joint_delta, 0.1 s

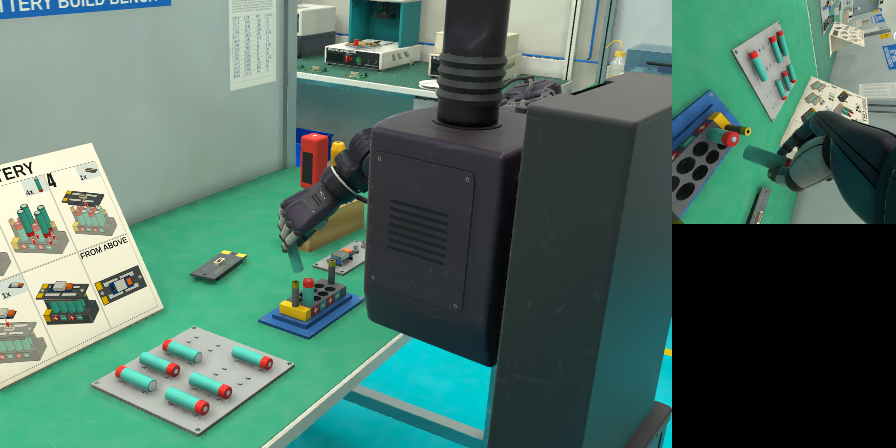R joints 92 74 -109 128 62 -34 -33, 453 -200 129, 58 -17 -80, 12 99 -12, 6, tips 13 26 104, 13 52 106, 5 38 54, -9 35 49, -18 35 44. Torso joints 652. Base. Camera -317 674 605, 58 -74 -35, -78 -62 3

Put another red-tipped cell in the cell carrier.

R518494450489476536525494t500509497i501491497m500500501r500500500l500500500 T497 B500500500
